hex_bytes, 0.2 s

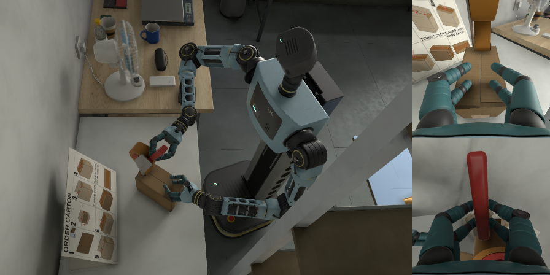R -70 1139 599, -53 0 -85, -80 -35 50, 15, tips 18 -15 130, 19 16 130, -19 18 130, -19 -13 130. L -13 1326 559, -79 36 50, 54 0 84, 32, tips 19 24 131, 19 -24 131, -19 -26 131, -19 23 131. Base. Camera 1489, 9 85 51, 99 -10 0

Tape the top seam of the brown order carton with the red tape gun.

84371B80480E8177ECFFF8008008008008008008008008008008008008118007E980080080096480089D7FE80076E7F98007637F68008A57D8800800800
